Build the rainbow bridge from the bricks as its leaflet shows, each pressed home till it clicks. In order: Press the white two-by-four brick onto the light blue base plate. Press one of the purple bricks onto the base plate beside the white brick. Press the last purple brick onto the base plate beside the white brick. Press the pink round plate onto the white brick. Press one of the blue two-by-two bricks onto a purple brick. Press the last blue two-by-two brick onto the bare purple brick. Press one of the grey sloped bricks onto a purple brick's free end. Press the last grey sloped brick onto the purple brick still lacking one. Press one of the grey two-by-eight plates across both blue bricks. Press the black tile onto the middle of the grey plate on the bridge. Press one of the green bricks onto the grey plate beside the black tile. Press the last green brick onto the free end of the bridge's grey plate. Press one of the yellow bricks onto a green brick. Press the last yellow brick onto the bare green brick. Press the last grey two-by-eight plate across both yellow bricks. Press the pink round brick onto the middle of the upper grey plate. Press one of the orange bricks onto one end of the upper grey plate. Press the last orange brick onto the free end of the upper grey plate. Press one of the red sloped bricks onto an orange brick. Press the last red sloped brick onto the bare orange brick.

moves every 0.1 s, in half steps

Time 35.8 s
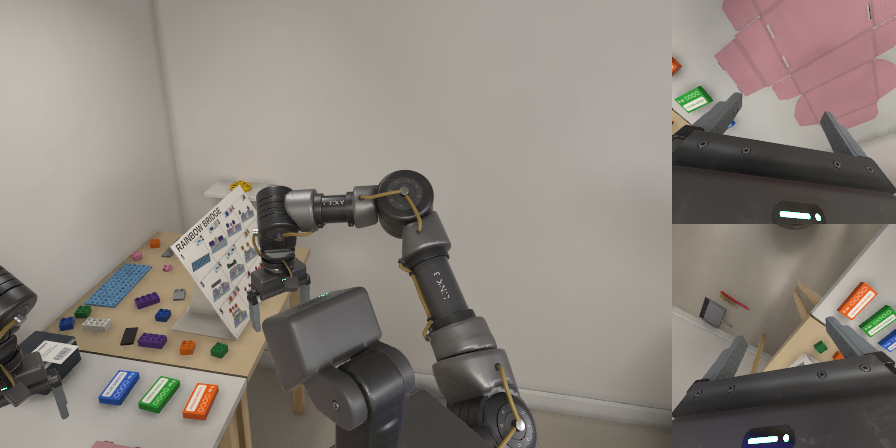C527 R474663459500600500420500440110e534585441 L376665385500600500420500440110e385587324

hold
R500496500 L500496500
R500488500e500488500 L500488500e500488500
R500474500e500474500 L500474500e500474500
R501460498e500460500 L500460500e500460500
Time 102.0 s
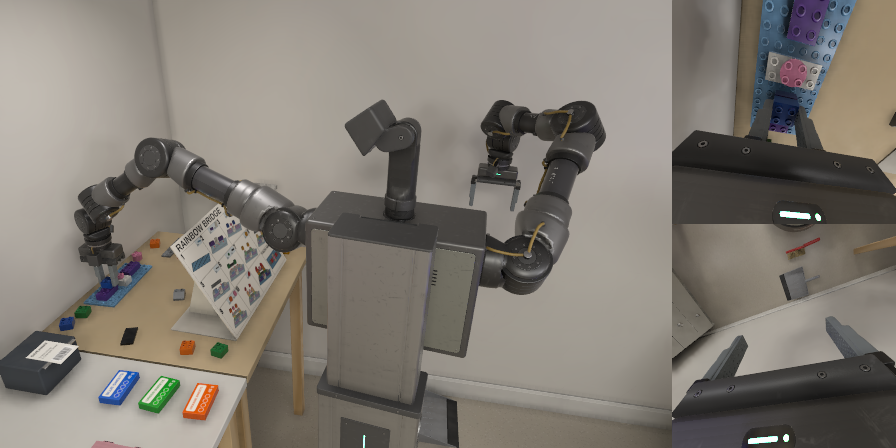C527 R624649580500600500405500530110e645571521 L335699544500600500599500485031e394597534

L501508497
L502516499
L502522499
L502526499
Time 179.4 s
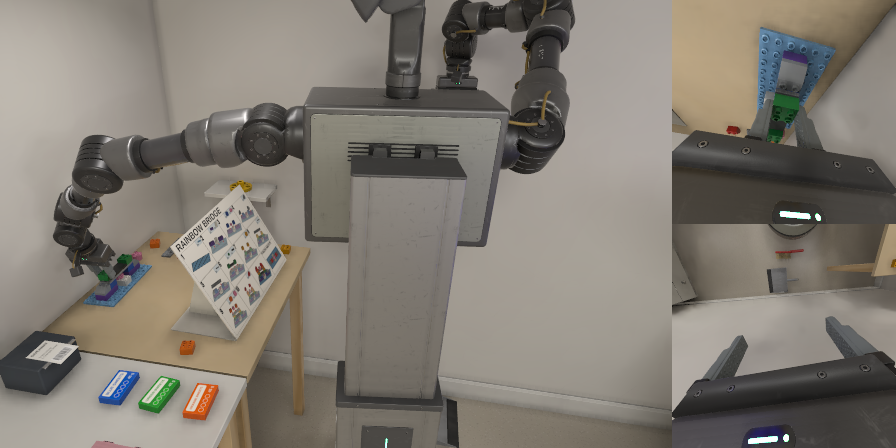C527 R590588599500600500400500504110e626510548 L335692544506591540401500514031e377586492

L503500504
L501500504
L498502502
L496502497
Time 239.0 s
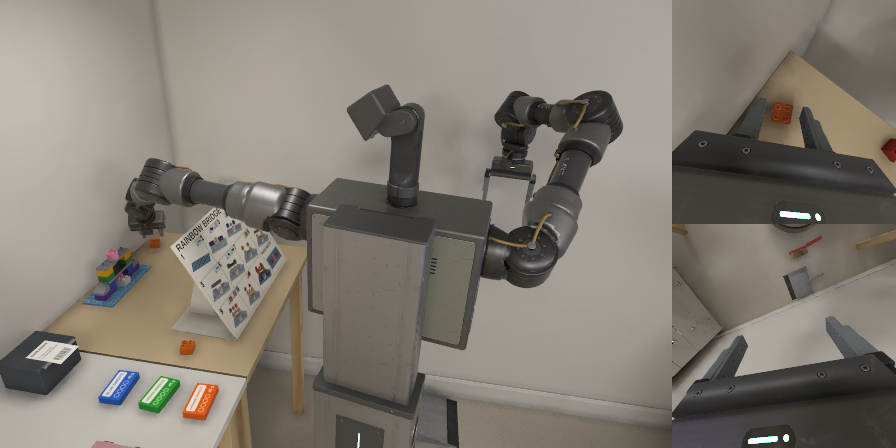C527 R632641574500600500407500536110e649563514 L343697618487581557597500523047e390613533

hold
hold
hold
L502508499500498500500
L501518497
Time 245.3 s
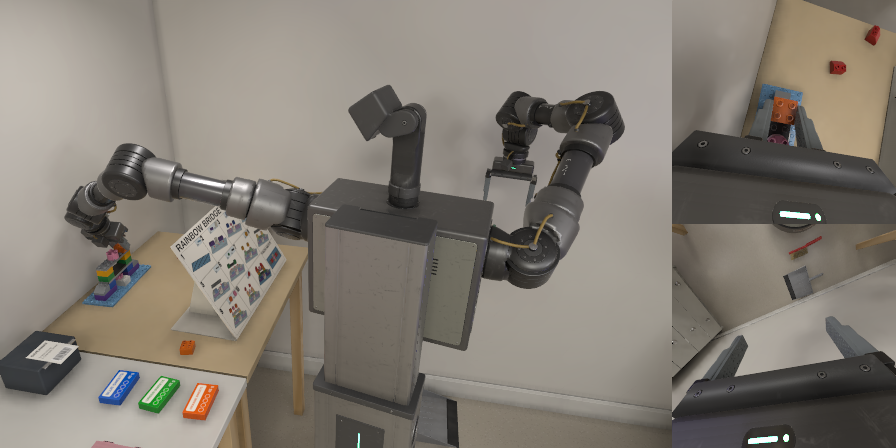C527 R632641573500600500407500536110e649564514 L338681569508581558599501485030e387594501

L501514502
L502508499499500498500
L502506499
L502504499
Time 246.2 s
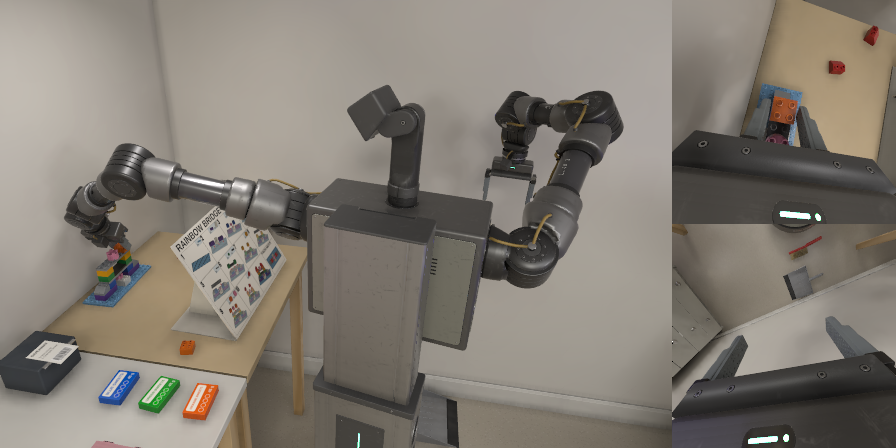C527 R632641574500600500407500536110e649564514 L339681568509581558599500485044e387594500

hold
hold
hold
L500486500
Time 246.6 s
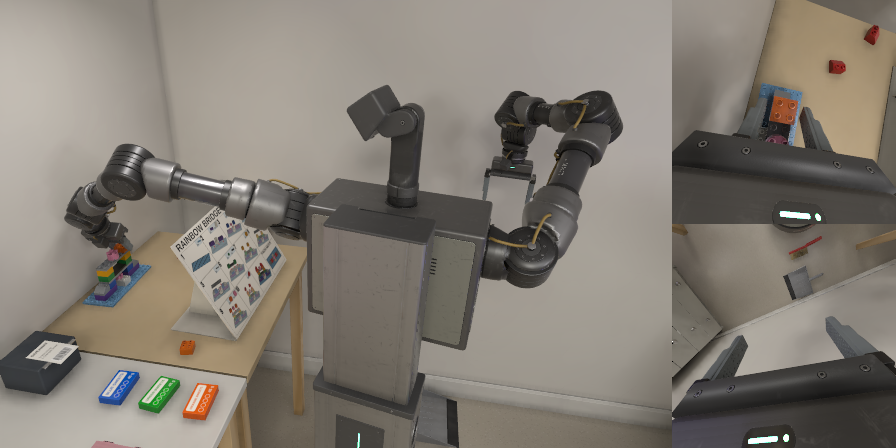C527 R632641574500600500407500536110e649564514 L339682568509581558599500485047e387594501

L500466500
L505448491496496497500
L514436480491486491500
L534450456483474484500
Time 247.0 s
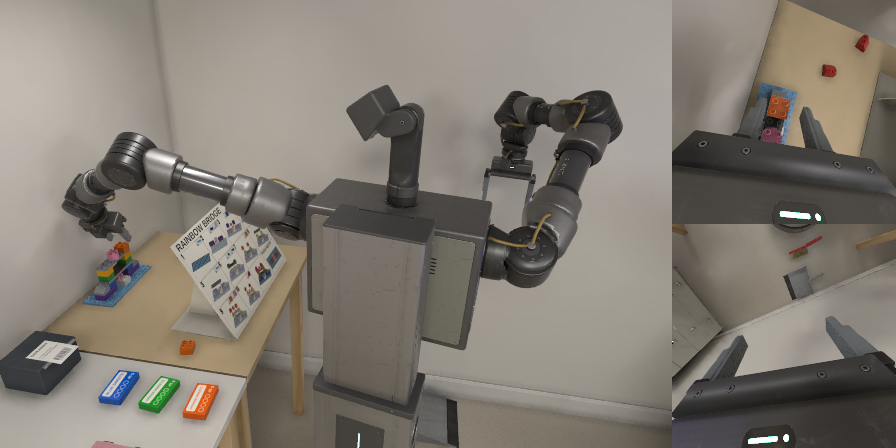C527 R632641574500600500407500536110e649564514 L340672566508583555600496491047e390587499

L557478430475462477500
L573508408469456473500
L578524401467454469500
L578530401467456469500
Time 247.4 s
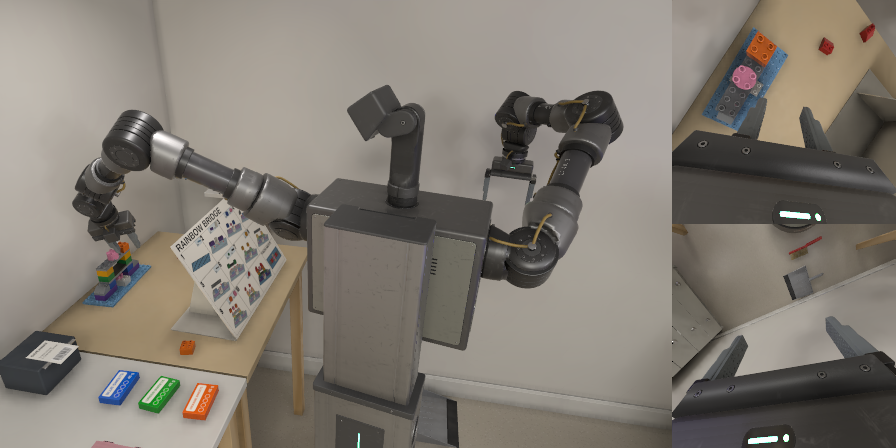C527 R632641574500600500407500536110e649564514 L354673549510591540595479523047e396573493

L579532403467456469500
L579532403467454469500
L581532402467454469500e514482473
L581530402468454471500e511488472
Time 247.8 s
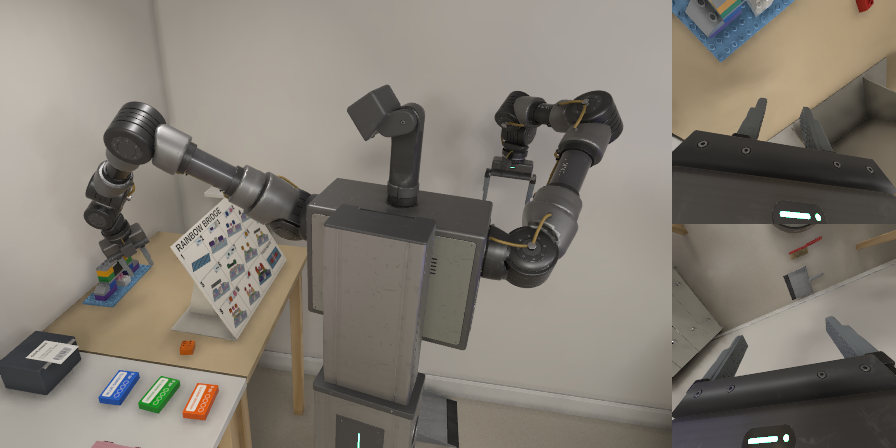C527 R632641574500600500407500536110e649563514 L370679530519595525577470556047e400568488

L581530402468456471500e509492478
L579528403467456469500e506498479
L580528405467456469500
L581528407467454469500
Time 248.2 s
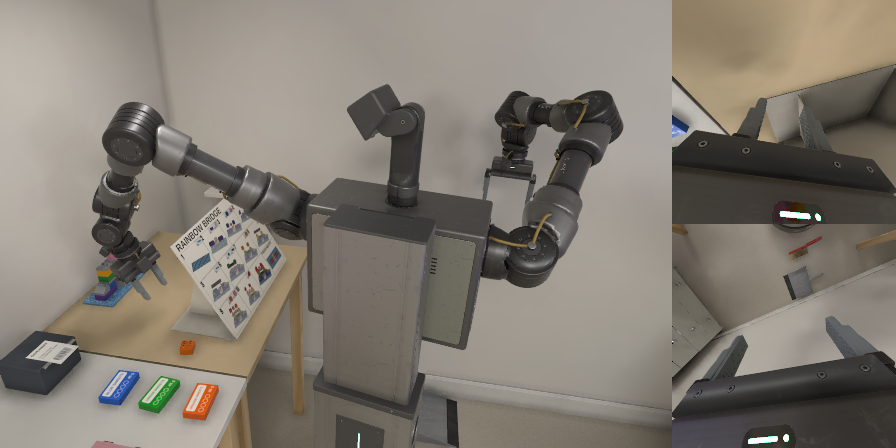C527 R632641574500600500407500536110e649563514 L385685511532594512550472582047e401567483

L583528406468454471500
L583528406468454471500
L582528408468456471500
L577530416468458471500
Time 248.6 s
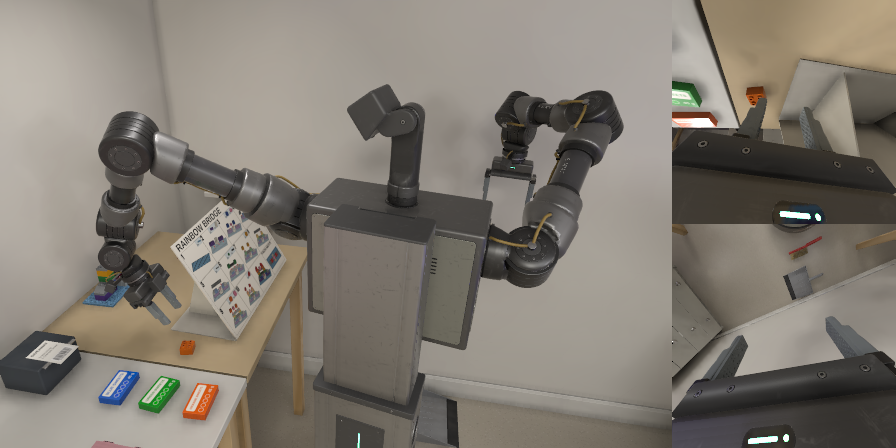C527 R632641574500600500407500536110e649563514 L402690493548588505517485597047e401570477

L565532428472464476500
L549534445477470480500
L532532464484478486500
L517526480488486490500
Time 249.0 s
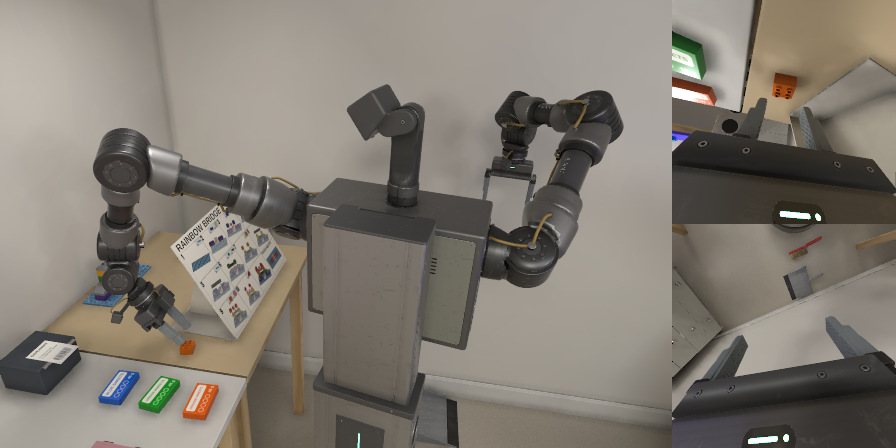C527 R632641574500600500407500536110e649563514 L410697483558582503497498600047e398577473

hold
hold
hold
hold
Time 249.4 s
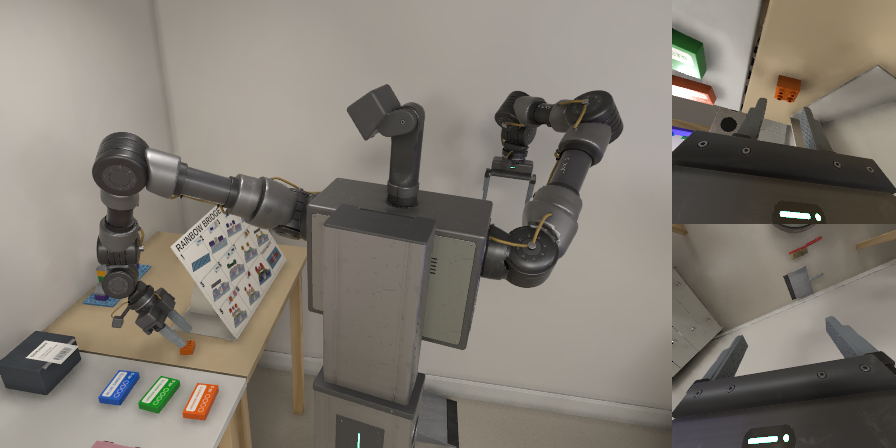C527 R632641574500600500407500536110e649563514 L411697483559581502496500600047e397579473

L502510499
L504520500500498500500
L503530501
L500532500
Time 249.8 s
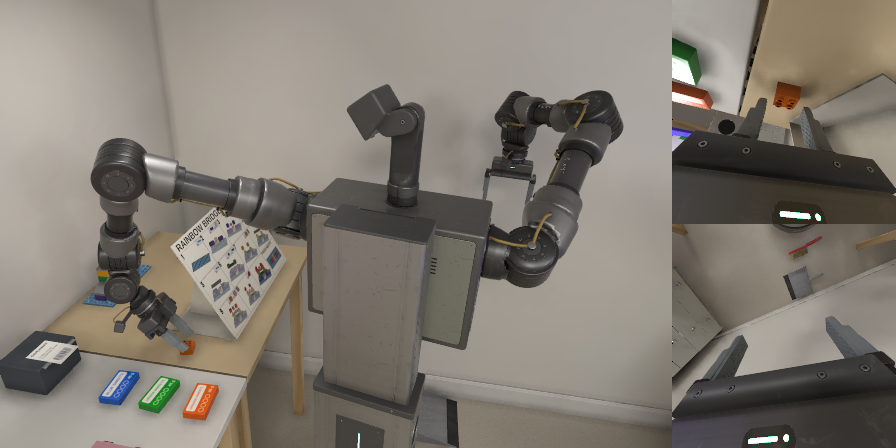C527 R632641574500600500407500536110e649563514 L411702483559581503495500600047e396582473

L500528500
L500520500
L500512500
hold
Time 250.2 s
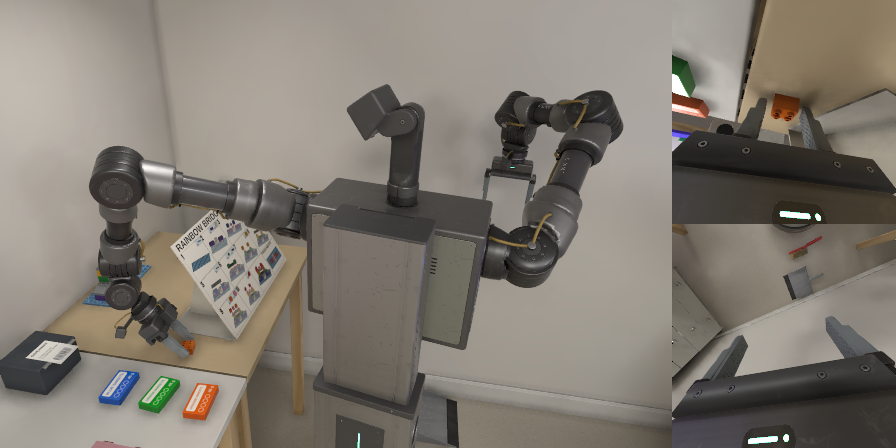C527 R632641574500600500407500536110e649563514 L411705483559581503495500600047e394586473

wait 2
L500500500500500500460
L500500500500500500460
L500500500500500500460
L502500499500500500467
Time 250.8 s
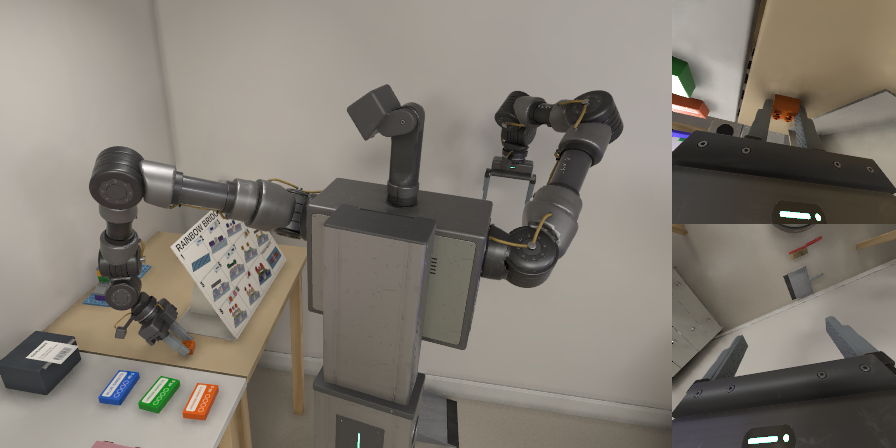C527 R632641574500600500407500536110e649563514 L411705483559581503495500600031e394586473

hold
hold
L500488500
L500468500
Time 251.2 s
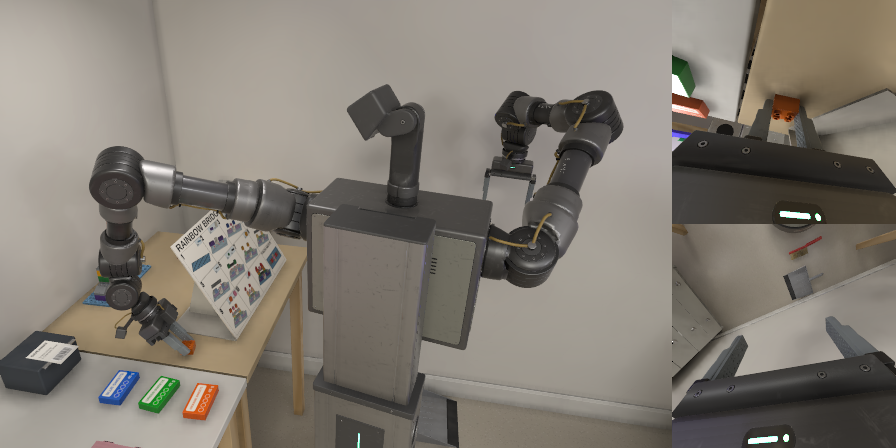C527 R632641574500600500407500536110e649563514 L411705483559581503495500600031e394586473

L492448506500510500500
L478436518500526500500
L454438534500542500500
L433446553500552500500
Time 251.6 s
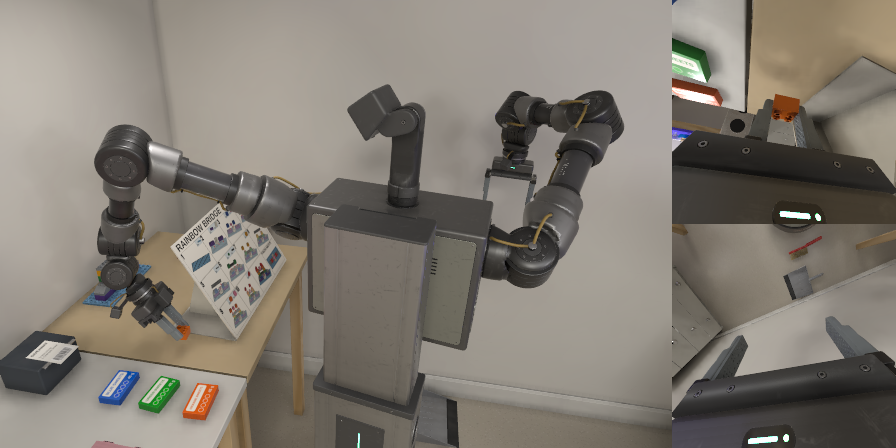C527 R632641573500600500407500536110e649563514 L407694485558581494510500600031e396576482

L418458565500558500500
L412466570501560497500
L410470571499560498500
L408470572500558500500
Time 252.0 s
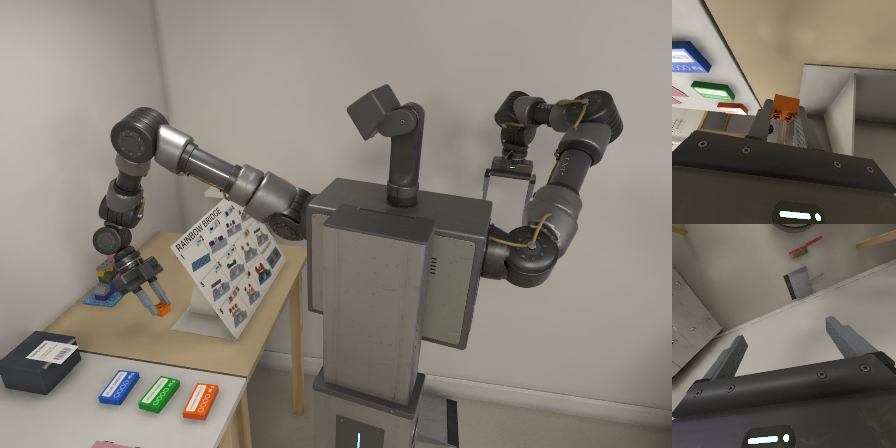C527 R632641574500600500407500536110e649563514 L390686499552581472548500588031e396573509

L408470572500558500500
L408470572500560500500
L410472571500560500500
L406472573500558500500
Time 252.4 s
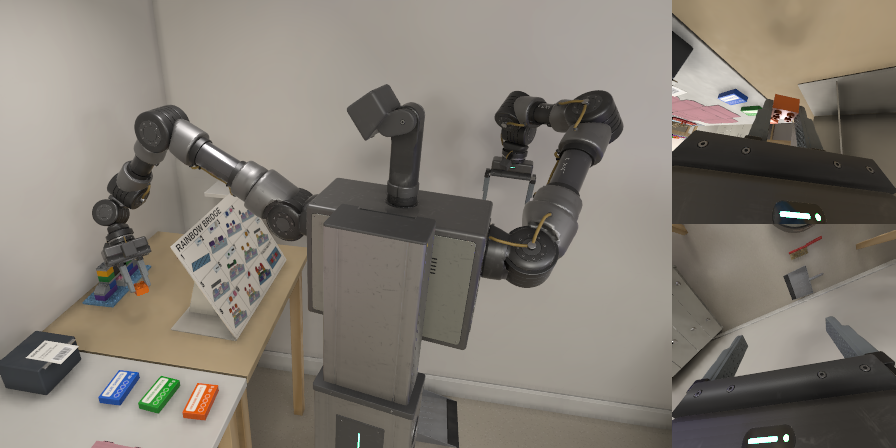C527 R632641574500600500407500536110e649563514 L372680513537581454578500562031e400577532

L406470573500558500500
L406470575500558500500
L406470575500560500500
L404472576501560502500
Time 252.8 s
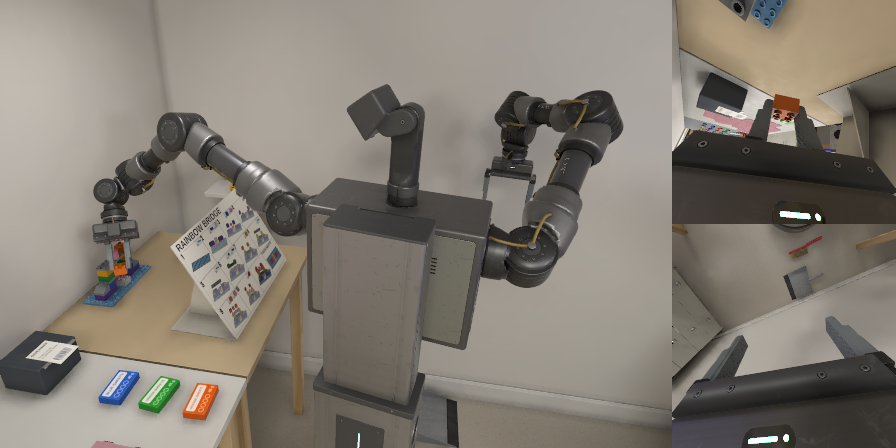C527 R632641574500600500407500536110e649563514 L354674528517581443596499527031e405585550

L408476572501556502500
L420484564501548502500
L435496550501538502500
L452510535501530502500
